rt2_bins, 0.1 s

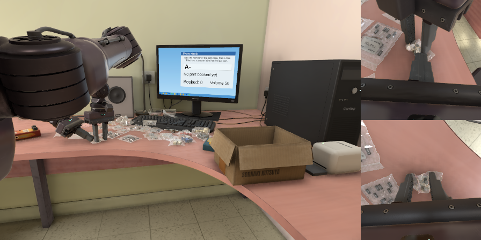R 601 -131 15, -4 3 -100, -71 71 5, 28. L 601 -89 17, -15 -84 -53, -99 17 0, 0. Camera -236 -384 321, 96 -10 -26, -10 -99 1

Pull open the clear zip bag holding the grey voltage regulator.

0 128 127 128 126 126 128 167 128 130 133 128 128 128 255
